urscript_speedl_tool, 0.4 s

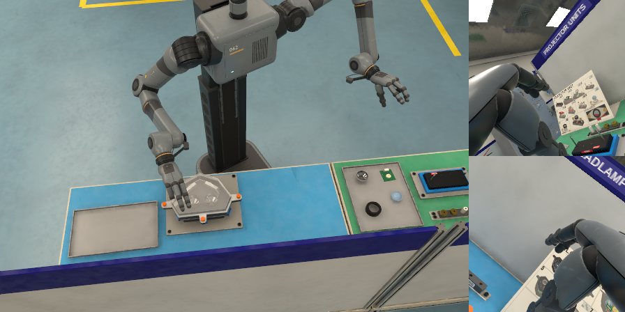R -206 1230 665, 21 80 -57, 27 -61 -75, 96, tips 17 -13 122, 29 106 123, 6 107 125, -13 41 66. L 613 1215 1090, 45 62 -64, -36 78 51, 96, tips 17 11 123, 29 -103 125, 6 -105 125, -13 -40 66. Base. Camera 2322, -2 82 57, 100 2 0

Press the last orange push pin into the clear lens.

speedl(in_tool([0.003, 0.005, -0.001, -0.01, 0.00, -0.01]), a=5) # right
rq_move(0) # right
set_thumb([0.000, 0.000, 0.000]) # right
set_index([0.000, 0.000, 0.000]) # right
set_middle([0.000, 0.000, 0.000]) # right
set_ring([0.000, 0.000, 0.000]) # right
speedl(in_tool([0.000, 0.000, 0.000, 0.00, 0.00, 0.00]), a=5) # left
rq_move(0) # left
set_thumb([0.000, 0.000, 0.000]) # left
set_index([0.000, 0.000, 0.000]) # left
set_middle([0.000, 0.000, 0.000]) # left
set_ring([0.000, 0.000, 0.000]) # left
set_base([0.000, 0.000, 0.000])
